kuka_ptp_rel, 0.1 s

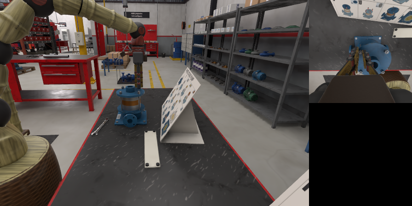R joints -30 16 19 73 0 72 32, 577 319 186, 0 0 -100, -3 -100 0, 12. Torso joints 48. Camera 552 -614 435, 11 93 -36, 99 -12 1

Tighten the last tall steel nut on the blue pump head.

PTP_REL {A1 0.09, A2 -0.06, A3 0.03, A4 0.06, A5 0.26, A6 -0.12, A7 11.96}
GRIP(8.8)
